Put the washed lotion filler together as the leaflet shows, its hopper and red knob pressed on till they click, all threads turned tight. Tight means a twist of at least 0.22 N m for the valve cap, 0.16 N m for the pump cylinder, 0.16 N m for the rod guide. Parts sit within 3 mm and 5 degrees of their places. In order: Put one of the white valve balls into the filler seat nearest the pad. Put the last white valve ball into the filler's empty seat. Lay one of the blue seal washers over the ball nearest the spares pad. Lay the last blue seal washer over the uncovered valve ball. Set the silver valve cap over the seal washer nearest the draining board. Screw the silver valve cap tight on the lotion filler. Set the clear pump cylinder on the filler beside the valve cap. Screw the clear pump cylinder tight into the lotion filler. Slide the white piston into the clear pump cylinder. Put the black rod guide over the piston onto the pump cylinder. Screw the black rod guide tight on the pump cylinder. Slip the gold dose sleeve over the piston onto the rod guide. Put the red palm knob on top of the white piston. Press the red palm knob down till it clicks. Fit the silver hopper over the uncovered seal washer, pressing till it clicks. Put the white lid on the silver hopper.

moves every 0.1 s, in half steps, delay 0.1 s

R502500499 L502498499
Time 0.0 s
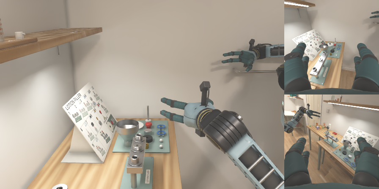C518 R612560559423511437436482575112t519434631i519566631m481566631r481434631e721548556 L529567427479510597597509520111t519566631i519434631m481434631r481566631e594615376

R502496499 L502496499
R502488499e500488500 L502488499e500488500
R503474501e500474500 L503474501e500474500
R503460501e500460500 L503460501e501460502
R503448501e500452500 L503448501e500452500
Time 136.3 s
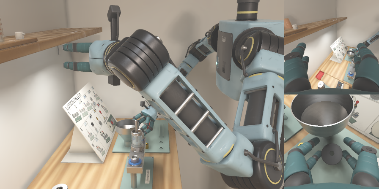C518 R491638544439566456441499581053t519465631i519535631m481533632r481468632e573548586 L474522392458510590591509541111t519566631i519434631m481434631r481566631e549571357

R556404473
R546408444
R536416423
R527422409498498501500
R520426404
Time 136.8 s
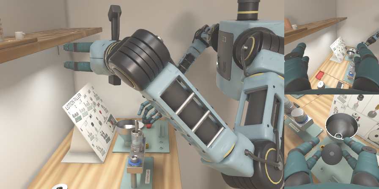C518 R501618534439566456441499581053t519465631i519535631m481533632r481468632e581531590 L474522392458510590591509541111t519566631i519434631m481434631r481566631e549571357

R505428404
R488430410
R464432415
R447436419
R444438416e440576482
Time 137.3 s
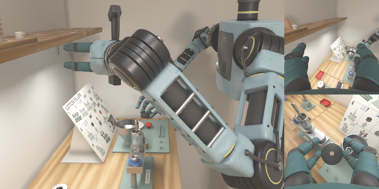C518 R498602513439566456440499580053t519465631i519535631m481533632r481468632e580533589 L474522392458510590591509541111t519566631i519434631m481434631r481566631e549571357

R450438411
R462438403
R472436400
R483434400498500501500
R492436402
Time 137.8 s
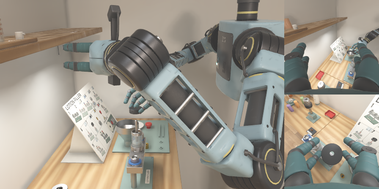C518 R487588492440566455440500580053t519465631i519535631m481533632r481468632e563551583 L474522392458511590591509541111t519566631i519434631m481434631r481566631e549571357

R507456408
R517480421e441540442
R517512447
R508530476498498501500
R504530494
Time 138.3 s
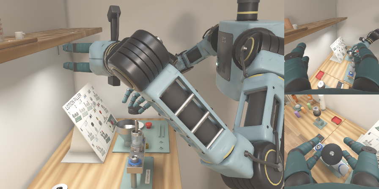C518 R488582474440566455440500580053t519465631i519535631m481533632r481468632e548562569 L474523392458510590591509541111t519566631i519434631m481434631r481566631e549571357

hold
hold
hold
hold
R503512501
R503524501503502501500
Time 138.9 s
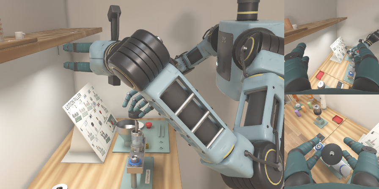C518 R488585473440566454439500580053t519465631i519535631m481533632r481468632e549564569 L474522392458510590591509541111t519566631i519434631m481434631r481566631e549571357

R503530501
R503528501
R504532503
R504538503
R504542503
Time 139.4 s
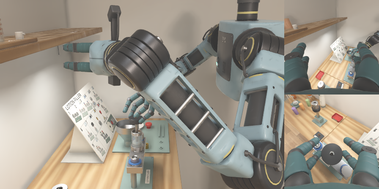C518 R488591473440566455440499580053t519465631i519535631m481533632r481468632e551566568 L474522392458510590591509541111t519566631i519434631m481434631r481566631e549571357

R503544501
R503542501
R504536503
R504522503
hold
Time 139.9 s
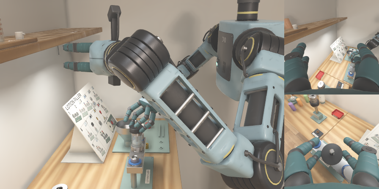C518 R488600473439566455440499580053t519465631i519535631m481533632r481468632e554569567 L474522392458510590591509541111t519566631i519434631m481434631r481566631e549571357

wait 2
R501500502m500495500r500505500
Rm500498500r500502500
R501498502t500499500i500501500m500501500r500499500e495492503
R501496502500498500500t500496500i500504500m500503500r500497500e492492502
R501482502507496497500t500494500i500506500m500505500r500495500e480486501
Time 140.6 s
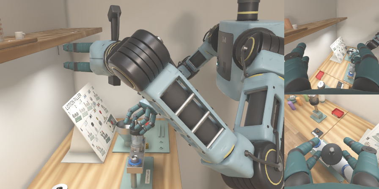C518 R489602473440566455440499580053t519465631i519535631m481534632r481467632e554569567 L474522392458510590591509541111t519566631i519434631m481434631r481566631e549571357

R501468502519488493500t500494500i500506500m500509499r500489499
R501466502541472484500m500507499r500492499
R504476503564454476500m500504499r500496499
R505484502574434473500
R505486502574418478500
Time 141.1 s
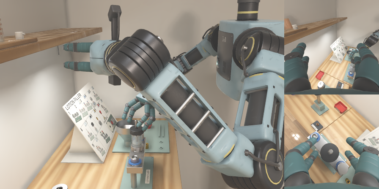C518 R489598474452580463428488568067t519458631i519541631m481542631r481457632e543563565 L474522392458510590591509541111t519566631i519434631m481434631r481566631e549571357

R504490500563404487500
R504492503552396497500
R504496503542390504500
R504498503537388507500
R501498502530386508500e475464485
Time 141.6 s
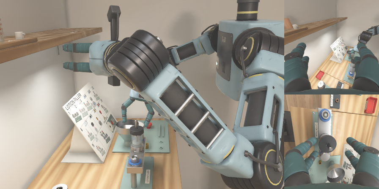C518 R490596474478596483403477492067t519458631i519541631m481542631r481458631e528553556 L474522392458510590591509541111t519566631i519434631m481434631r481566631e549571357

R501498502528386507500
R501498502526386508500
R503500501523386507500
R503500501522384505500
R504500503520384506500
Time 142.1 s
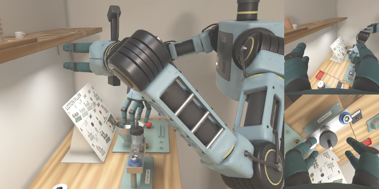C518 R490596474486598489450483415067t519458631i519541631m481542631r481458631e523546553 L474523392458510590591509541111t519566631i519434631m481434631r481566631e549571357

R502498504518384505500e488476488
R501498502517384503500
R501500502517384503500
R503500501514382502500
R503500501512382501500
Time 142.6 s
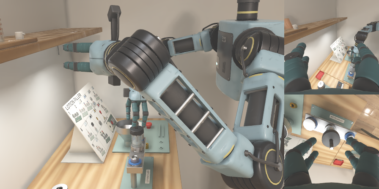C518 R490597475491599493538497408067t519458631i519541631m481542631r481458631e521541551 L474522392458510590591509541111t519566631i519434631m481434631r481566631e549571357

R503498501512382501500e490480489
R501500502510382502500
R501500502509382500500
R501500502508382498500
R503500501508384498500
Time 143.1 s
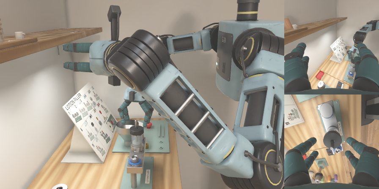C518 R490597475496600496597503477067t519458631i519541631m481542631r481458631e519537548 L474522392458510590591509541111t519566631i519434631m481434631r481566631e549571357

R503500501506390499500
R504500503504400498500e495484494
R502498504502418499500
R502498504502436499500
R503498501502460499500
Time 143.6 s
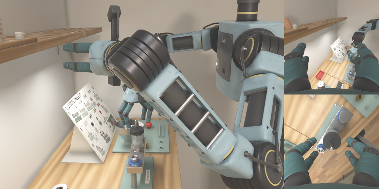C518 R490597475500600499586501551067t519458631i519541631m481542631r481458631e518535546 L474523392458510590591509541111t519566631i519434631m481434631r481566631e549571357

R503500501
hold
hold
R504518503t500504500i500495500m500495500r500504500
R504534503
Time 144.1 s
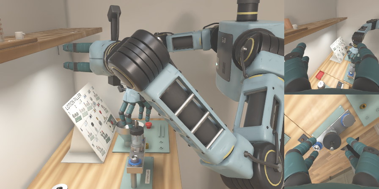C518 R490597475500600500571500570067t519458631i519541631m481542631r481458631e517534546 L474522392458510590591509541111t519566631i519434631m481434631r481566631e549571357

R503544501t500505500m500495500r500504500
R501542502t500504500i500497500m500496500r500505500
R501528502i500496500m500496500
Rt500506499i500489499m500490499r500510499
R504502503t500501500i500499500m500499500r500501500
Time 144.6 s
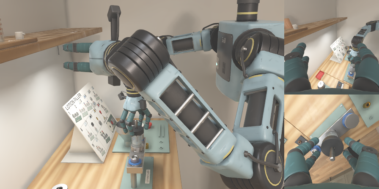C518 R490605475501600500572499570055t519464631i519536631m481536631r481464631e518538545 L474522392458510590591509541111t519566631i519434631m481434631r481566631e549571357

Rt500499500
hold
Rt500505500i500495500m500495500r500505500
Rt500505500i500495500m500495500r500505500
Rt500505500i500495500m500495500r500505500
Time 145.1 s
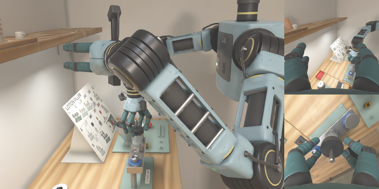C518 R490606475500600500572500570051t519466631i519533631m481533631r481466631e518538545 L474522392458510590591509541111t519566631i519434631m481434631r481566631e549571357

Ri500499500m500498500
Rt500504499i500494499m500494499r500506499
Rt500507498i500488497m500488497r500511497
Rt500510497i500483495m500483495r500516495
Rm500484496r500515496
Rt500506499i500488497m500488497r500512497
Rt500504500i500490498m500489498r500510498
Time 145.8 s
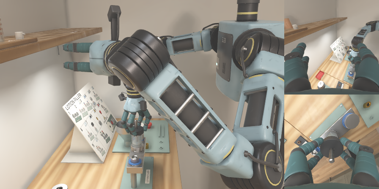C518 R490606475500600500572500570036t519474630i519526631m481527631r481474630e518539545 L474522392458510590591509541111t519566631i519434631m481434631r481566631e549571357

Rt499505499i500488497m500488497r500512497
Rt499507498i500486496m500486496r500513496
Ri500485496m500485496r500514496
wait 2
R501500502
R501502502498502501500
R501502502498516501500
R501500502500536500500
R501500502500570500500
R501502502500602500500
R501502502500622500500
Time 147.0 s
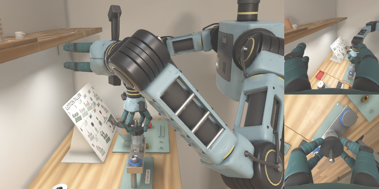C518 R490606475500600500585500553035t518475630i519526631m481527631r481474630e518539545 L474522392458510590591509541111t519566631i519434631m481434631r481566631e549571357

R500500500500630500500e503512496
R500500500500632500500
R500500500500632500500
R500500500500632500500e502510499
R500500500500632500500
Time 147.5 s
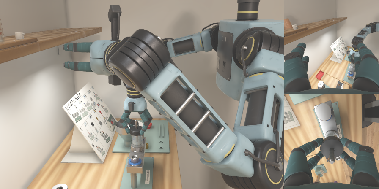C518 R490606475500600500591500458036t518475630i519526631m481527631r481474630e519543545 L474522392458510590591509541111t519566631i519434631m481434631r481566631e549571357

R500500500500632500500
R500500500500630500500
R500500500500630500500
R500500500500632500500
R498500501500632500500e505518497
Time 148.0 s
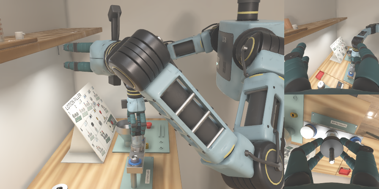C518 R490606475500600500520500402036t518474630i519526631m481527630r481474630e520546545 L474522392458510590591509541111t519566631i519434631m481434631r481566631e549571357

R498500501500632500500
R499500503500632500500
R499500503500632500500e505516497
R499500503500632500500
R499500503500632500500
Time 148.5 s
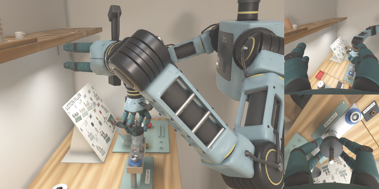C518 R490606475501600500420500441036t518474630i519525631m481526630r481473630e521550545 L474522392458510590591509541111t519566631i519434631m481434631r481566631e549571357

R501500502500632500500
R501500502500630500500i499488497m499487497
R501500502500630500500e508520494
R501500502500630500500
R501500502500630500500
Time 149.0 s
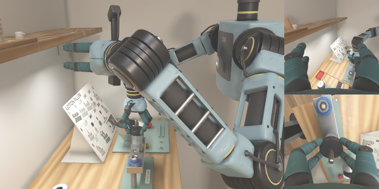C518 R490606475501600500408501539035t518473630i519525630m481526630r481473630e523555544 L474522392458510590591509541111t519566631i519434631m481434631r481566631e549571357

R501500502500630500500
R501500502500630500500e509524491
R501500502500622500500
R503500501500584500500
R503500501500542500500
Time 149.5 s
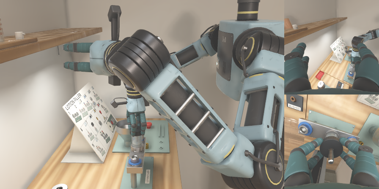C518 R490606475500600499485501599035t518474630i519525631m481526630r481473630e526561542 L474522392458510590591509541111t519566631i519434631m481434631r481566631e549571357

hold
Rt500505499i499492498m499492498r499510498
Rt500506499i499491497m499490497r499512497
Rt500505499i499492498m499492498r499509498
R501500502500496500500t500502500i500497500m500497500r500503500
R501500502500486500500t500499500i500501500m500501500r500499500
